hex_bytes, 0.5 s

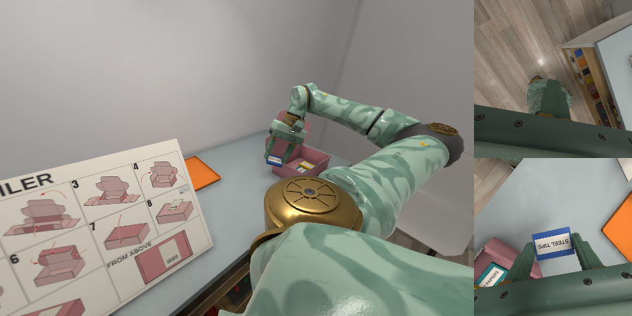R 138 289 490, -32 94 -12, -94 -33 -6, 58. L -321 271 -238, -17 98 6, 3 -6 100, 0. Base. Head -73 31. Camera 428, 0 51 86, 100 0 0

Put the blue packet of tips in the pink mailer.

6AE57B77E80E8AFC757D8800800800800800800FFF800800800800800
